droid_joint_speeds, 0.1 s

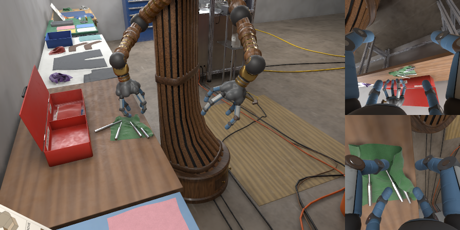R joints 14 -55 59 113 56 -83 -63, -104 -544 930, 16 11 -98, 98 -13 14, 82, tips 0 -52 178, 50 0 178, 0 50 178, -50 0 178. L joints -52 55 -37 26 61 -82 -147, 331 -480 983, -50 -14 -86, 78 -51 -36, 160, tips 0 89 179, 90 0 179, 0 -90 179, -90 0 179. Torso joints 600. Base. Camera 654 -1505 1599, -42 75 -51, 88 47 -3

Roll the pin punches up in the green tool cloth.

[-0.01, -0.06, -0.04, -0.08, 0.17, 0.13, 0.13, 0.60, 0.000, 0.000, 0.000, -0.012, 0.000, 0.000, 0.000, -0.016, 0.000, 0.016, 0.000, 0.000, 0.01, -0.01, 0.00, 0.03, 0.00, -0.01, 0.01, 0.18, 0.000, 0.000, 0.000, 0.000, 0.000, 0.000, 0.000, 0.000, 0.000, 0.000, 0.000, 0.000, -0.002, 0.000, 0.000, 0.00]
